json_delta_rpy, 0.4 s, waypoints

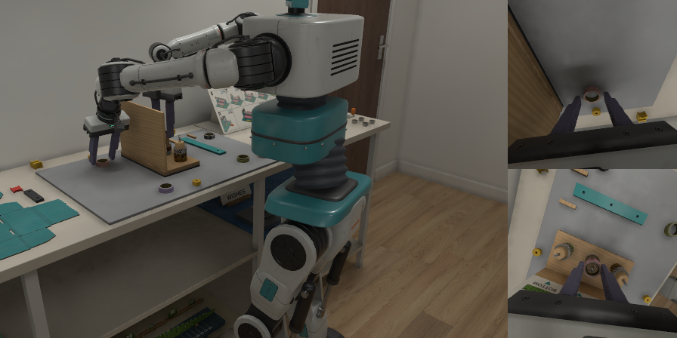R 547 -16 904, 0 0 -100, -100 -4 0, 41. L 679 140 835, 41 -9 -91, 22 98 0, 56. Base. Camera -456 1039 1359, 49 -79 -38, -85 -53 2

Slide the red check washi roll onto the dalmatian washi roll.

{"right": {"position": {"x": 0.1, "y": 0.1, "z": -29.9}, "rotation": {"roll": 0.0, "pitch": -0.1, "yaw": 0.0}, "grip": 0.43}, "left": {"position": {"x": 0.4, "y": -0.2, "z": -7.5}, "rotation": {"roll": 0.5, "pitch": 0.0, "yaw": 0.0}, "grip": 0.33}, "base": {"forward": -0.2, "left": 0.0, "turn_left": 0.0}}
